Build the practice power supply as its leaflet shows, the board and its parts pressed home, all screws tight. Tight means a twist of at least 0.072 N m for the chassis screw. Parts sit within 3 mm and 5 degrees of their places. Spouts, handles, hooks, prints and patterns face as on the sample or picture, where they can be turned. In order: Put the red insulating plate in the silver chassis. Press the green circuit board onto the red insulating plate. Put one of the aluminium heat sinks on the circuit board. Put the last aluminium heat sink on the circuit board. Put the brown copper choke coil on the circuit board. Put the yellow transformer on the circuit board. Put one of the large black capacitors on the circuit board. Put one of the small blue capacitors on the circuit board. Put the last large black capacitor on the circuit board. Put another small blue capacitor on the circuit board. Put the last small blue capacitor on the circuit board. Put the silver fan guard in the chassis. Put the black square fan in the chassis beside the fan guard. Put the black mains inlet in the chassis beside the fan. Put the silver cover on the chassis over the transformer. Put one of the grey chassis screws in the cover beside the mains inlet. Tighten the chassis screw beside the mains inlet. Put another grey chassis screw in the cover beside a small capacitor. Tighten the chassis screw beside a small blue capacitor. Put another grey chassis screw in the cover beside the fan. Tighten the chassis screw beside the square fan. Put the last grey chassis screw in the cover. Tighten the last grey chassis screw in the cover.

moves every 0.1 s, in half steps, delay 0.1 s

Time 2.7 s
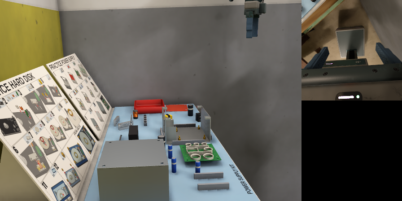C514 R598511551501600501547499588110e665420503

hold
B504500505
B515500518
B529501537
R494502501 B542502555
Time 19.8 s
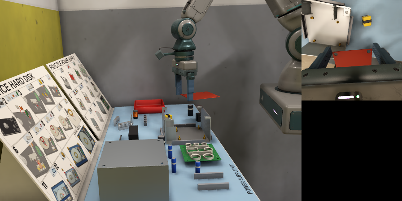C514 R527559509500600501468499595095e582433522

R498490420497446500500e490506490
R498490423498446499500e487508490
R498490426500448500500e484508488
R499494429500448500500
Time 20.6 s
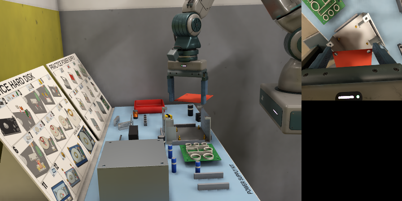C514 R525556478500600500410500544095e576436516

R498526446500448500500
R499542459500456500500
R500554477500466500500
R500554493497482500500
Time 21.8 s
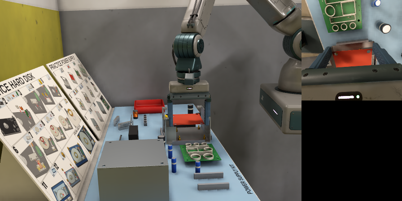C514 R525570467500600500400500501095e563446512

R518510509
R516510509
R511514506
R503520502
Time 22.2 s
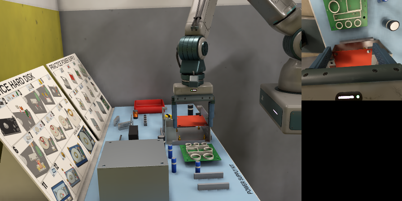C514 R528573468500600500400500501095e563445511

R500530500
R500536500
R500534500
R500526500
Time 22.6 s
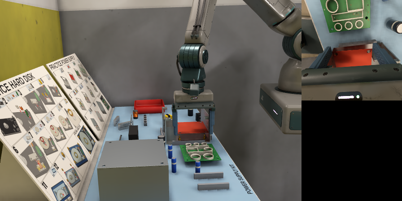C514 R528579468500600500400500501095e560448510

R500516500
R500508500
hold
R500500500
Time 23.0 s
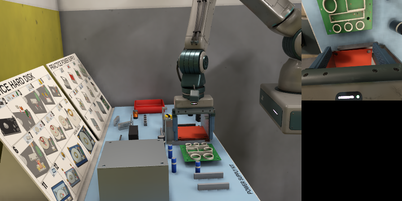C514 R528582468500600500400500501095e558451508

hold
hold
R500500500500500500510
R500500500500500500506
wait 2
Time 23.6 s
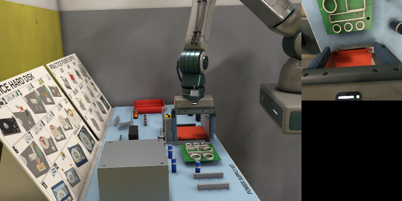C514 R528582468500600500400500501101e558451508

R501494498
R501482498
R500478500
R500486503
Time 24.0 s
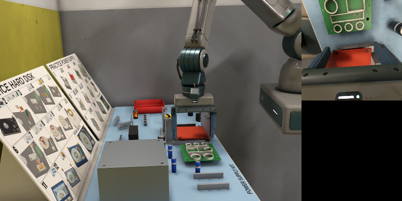C514 R529580468500600500400500501101e559450508

hold
hold
R501500498500500500460
R500500500500500500460
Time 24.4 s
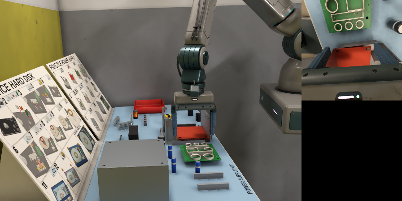C514 R529579468500600500400500501101e560449509

R500500500500500500460
R500500500500500500472
hold
hold
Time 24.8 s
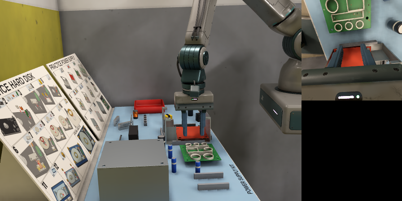C514 R529579468500600500400500501040e560449509

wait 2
R498500519
R495502536
R497506538499500502500
R498512526
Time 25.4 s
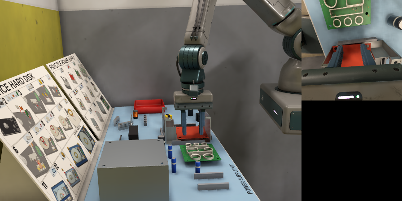C514 R528579472500600500400500501040e560448511

R500514513
R500516507
R500510507500498500500
R498504509
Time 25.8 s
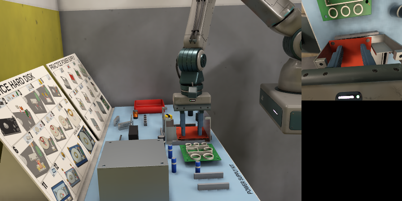C514 R528582475499600500400499501040e560449512

R499504514500498500500
R500504517500496500500
R500504517
R500504517502496501500
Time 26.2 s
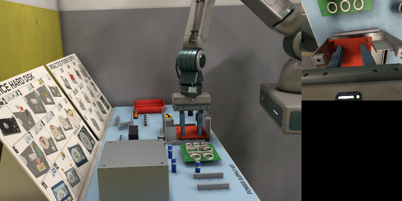C514 R528582478499600499400499499040e560449514

R499504514
R500504513500498500500e498504513
hold
hold
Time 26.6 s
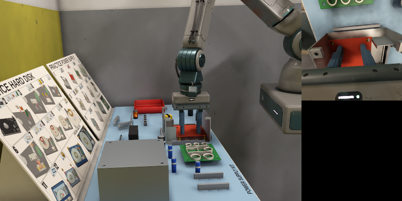C514 R528582480499600500400499497040e560449516

R500500500
hold
R500496500
R500480497
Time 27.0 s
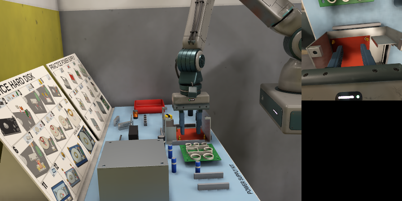C514 R528583481499600500400499497040e560450517

R498460489
R497454458
R493460420
R490472387
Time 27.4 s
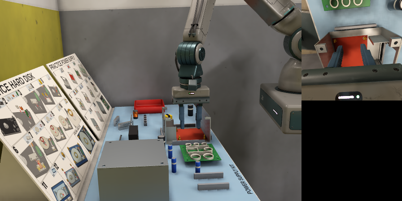C514 R527576478499600500400499497040e563446517

R490482377
R493496387
R494510405
R495524441
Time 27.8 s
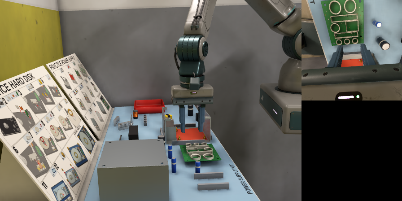C514 R525572454499600500400499497040e560449504

R497530475
R499520494
hold
R500500500
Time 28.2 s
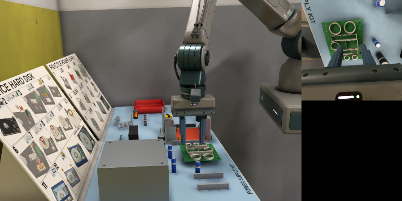C514 R525577446499600500400499497040e556454497

hold
hold
hold
R500512500
R499526502
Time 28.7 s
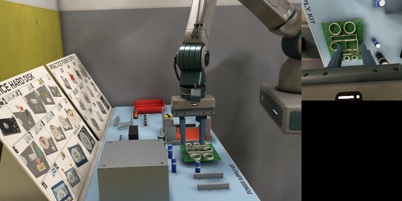C514 R525577446499600500400499497040e556454497

R499530502
R500524500
R502514501
hold
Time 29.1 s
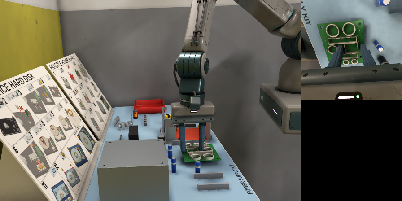C514 R524582446499600500400499497040e554457496

R500500500
R500500500501500498486
hold
hold
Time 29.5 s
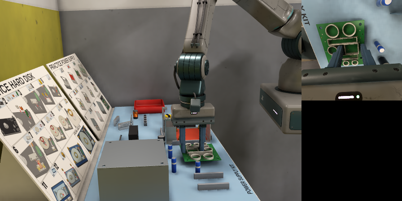C514 R524583446500600500400500497031e554457495

hold
R500500500500500500493
R500500500500500500504
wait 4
R500480500
R502458501
R499430512
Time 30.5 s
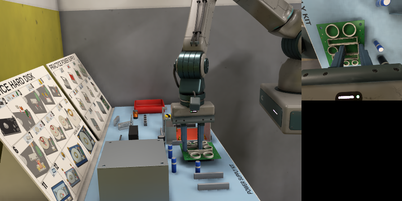C514 R524580446500600500400500497031e554457496

R497416528e537454548
R493418560e542452564
R491432591500500500500e544454574
R487452610
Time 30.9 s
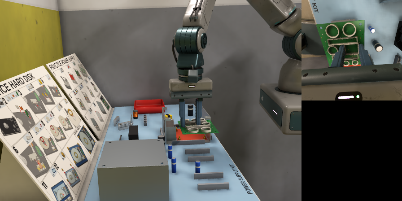C514 R523564454499600500400499497031e562448505

R486470618
R487486620
R486500618
R488528592
